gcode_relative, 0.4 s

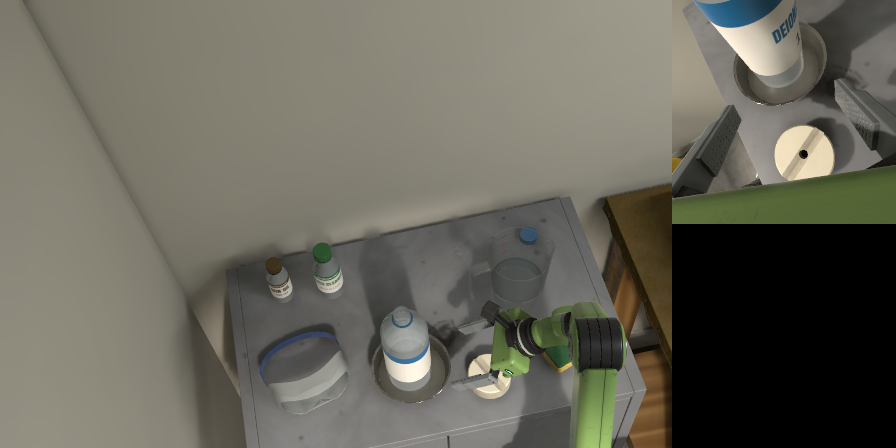R 327 106 97, 24 70 -67, 93 -36 -3, 104. Camera -353 268 1605, 56 1 -83, -17 -98 -12

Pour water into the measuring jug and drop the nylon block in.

G91 G1 X-19.7 Y-51.8 Z-24.3 A-12.5 B3.1 C-8.9 S104.0
